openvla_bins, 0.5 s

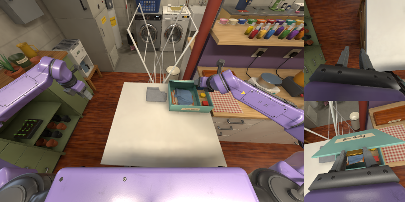R 286 -109 588, 4 -18 98, 100 4 -3, 50. L -374 -29 580, 4 46 89, 95 26 -17, 33. Base. Head 0 55. Camera 687, 0 -57 -82

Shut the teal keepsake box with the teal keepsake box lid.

126 172 145 133 128 128 119 128 128 128 128 128 128 90 128 128 128 128 128
